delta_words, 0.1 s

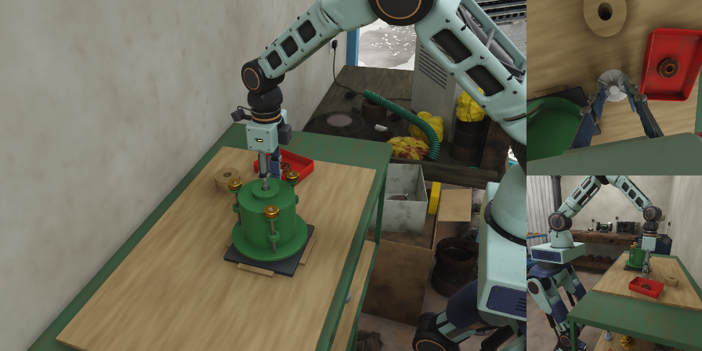R -25 632 865, 0 100 0, 38 0 93, 44. Base. Camera 683, -4 57 82, 100 7 0

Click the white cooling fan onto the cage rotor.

R down 2 tipaway 0 B500500500
